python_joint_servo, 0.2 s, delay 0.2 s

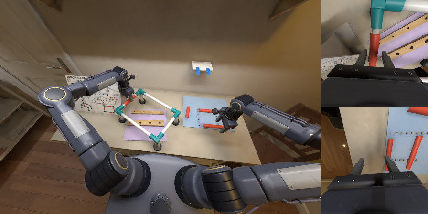R joints 72 41 77 116 -64 73 -61, 376 -321 177, -1 0 -100, 100 9 -1, 65. L joints 41 54 57 82 -65 78 -3, 541 301 164, 0 0 -100, -50 -87 0, 44. Torso joints 576. Base. Camera 46 8 780, 58 7 -81, 11 -99 0
right.servo_j([1.256, 0.717, 1.344, 2.020, -1.125, 1.279, -1.069])
right.gripper.move(0.065)
left.servo_j([0.716, 0.939, 0.998, 1.425, -1.142, 1.357, -0.058])
left.gripper.move(0.044)
torso.move(0.576)
base.move(0.000, 0.000, 0.000)

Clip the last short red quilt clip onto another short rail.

right.servo_j([1.073, 0.766, 1.217, 1.955, -1.153, 1.257, -0.691])
right.gripper.move(0.058)
left.servo_j([0.894, 0.776, 1.077, 1.619, -1.066, 1.330, -0.031])
torso.move(0.577)
